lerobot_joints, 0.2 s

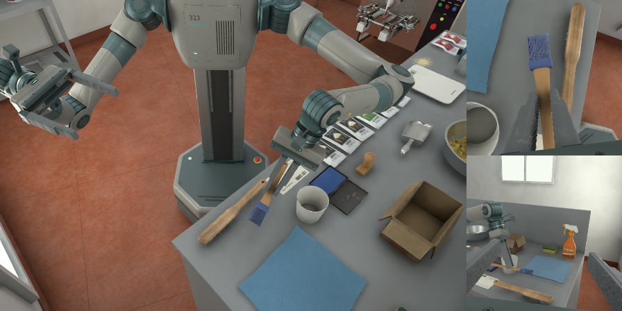R joints 46 33 3 106 -79 78 -19, 640 -220 345, 38 92 -7, 92 -38 -9, 128. L joints 76 47 -65 104 86 -81 -146, 654 195 97, 22 -36 -91, -38 -89 27, 17. Torso joints 704. Camera 1172 110 815, -66 -3 -75, -4 100 0
{"right_j1.pos": 46.2, "right_j2.pos": 32.9, "right_j3.pos": 3.4, "right_j4.pos": 105.7, "right_j5.pos": -79.3, "right_j6.pos": 77.7, "right_j7.pos": -19.2, "right_grip.pos": 100, "left_j1.pos": 75.5, "left_j2.pos": 47.1, "left_j3.pos": -65.1, "left_j4.pos": 104.4, "left_j5.pos": 85.6, "left_j6.pos": -80.8, "left_j7.pos": -146.1, "left_grip.pos": 13, "t1.pos": 704.0}

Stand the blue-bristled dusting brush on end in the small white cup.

{"right_j1.pos": 46.2, "right_j2.pos": 32.9, "right_j3.pos": 3.4, "right_j4.pos": 105.7, "right_j5.pos": -79.3, "right_j6.pos": 77.8, "right_j7.pos": -19.2, "right_grip.pos": 100, "left_j1.pos": 76.4, "left_j2.pos": 47.9, "left_j3.pos": -63.3, "left_j4.pos": 103.4, "left_j5.pos": 90.9, "left_j6.pos": -82.9, "left_j7.pos": -135.4, "left_grip.pos": 0, "t1.pos": 704.0}
